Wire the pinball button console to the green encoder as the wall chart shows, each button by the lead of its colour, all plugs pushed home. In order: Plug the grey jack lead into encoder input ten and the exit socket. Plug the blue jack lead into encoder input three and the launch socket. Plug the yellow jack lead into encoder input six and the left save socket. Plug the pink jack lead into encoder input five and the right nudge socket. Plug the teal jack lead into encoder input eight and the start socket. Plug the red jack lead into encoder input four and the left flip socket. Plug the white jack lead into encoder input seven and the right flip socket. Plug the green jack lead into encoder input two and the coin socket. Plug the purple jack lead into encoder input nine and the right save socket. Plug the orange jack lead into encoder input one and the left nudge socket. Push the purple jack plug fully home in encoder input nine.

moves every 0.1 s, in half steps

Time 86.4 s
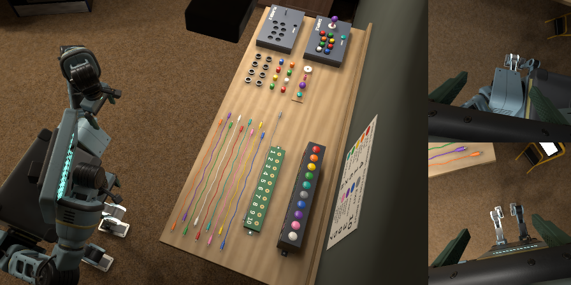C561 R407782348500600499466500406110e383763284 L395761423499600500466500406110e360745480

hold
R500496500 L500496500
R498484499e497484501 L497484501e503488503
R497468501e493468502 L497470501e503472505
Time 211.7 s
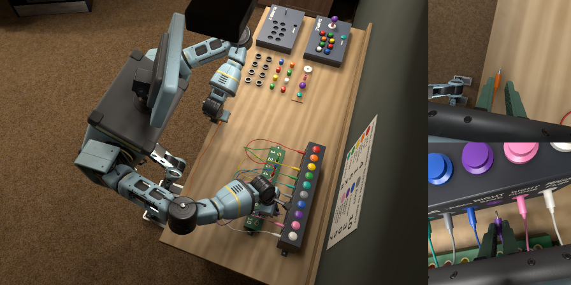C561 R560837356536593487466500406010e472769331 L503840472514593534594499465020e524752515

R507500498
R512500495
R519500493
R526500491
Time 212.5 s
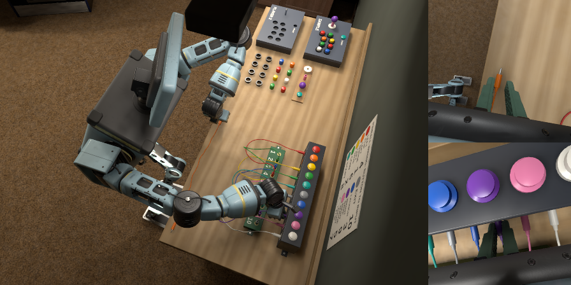C561 R567837353533594487465500406011e476773338 L502839472514593534594499465020e524752515

R524500491
R522500490
R509500497
R498500499e489484482
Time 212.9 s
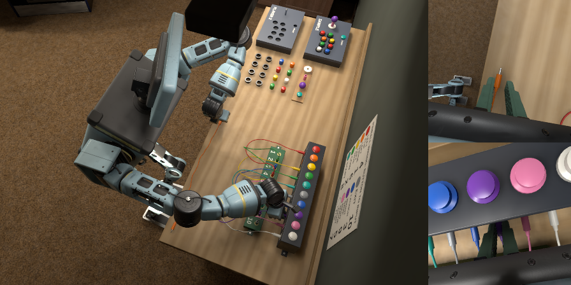C561 R567837353534593487465499406011e476773338 L503840472514593534594499465020e524752515

R496500501
hold
hold
hold
R497498503500502500510
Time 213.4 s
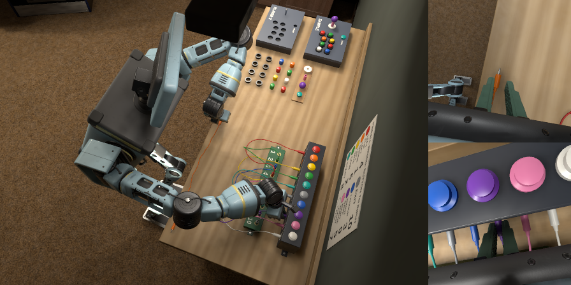C561 R567837353536593487466500406011e475771336 L503840472514593534594499465020e524752515

R497498503500502500509
R497498501500500500500
R498500499
R498496499
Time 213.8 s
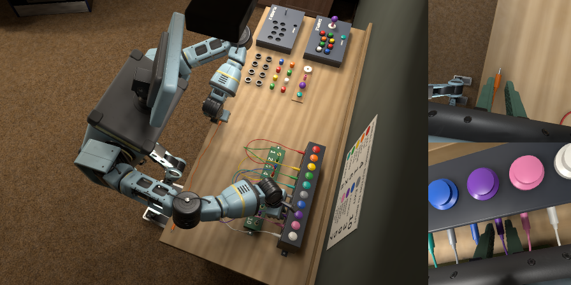C561 R567837353536592487465500406020e475771336 L503840472514593534594499465020e524752515

R491472503
R477446505500502500500
R453444504498514499500
R429456499496526499500
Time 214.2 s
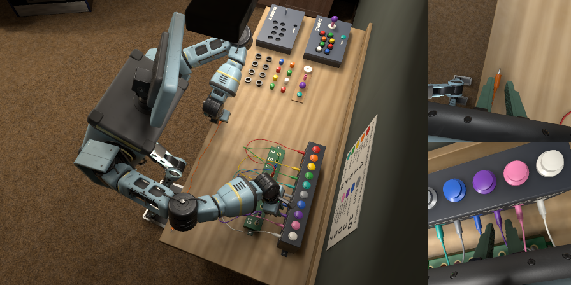C561 R561828354535592484461499408020e472764332 L503840472514593534594499465020e524752515

R419474491494532498500
R416488488494534498500
R417494491494536498500
R417494491492536498500e474468483
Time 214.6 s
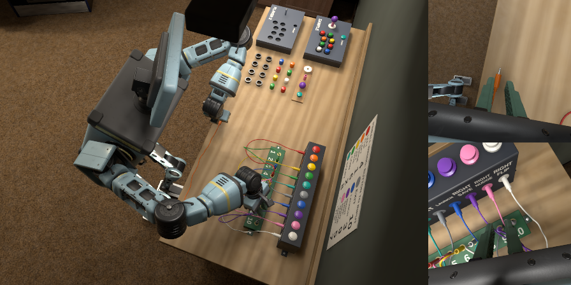C561 R543824352532591472439497421020e463756324 L503840472514593534594499465020e524752515

R417494491492536500500e473468485
R415494490494536500500e475474486
R415494490494536498500
R415496490494536498500
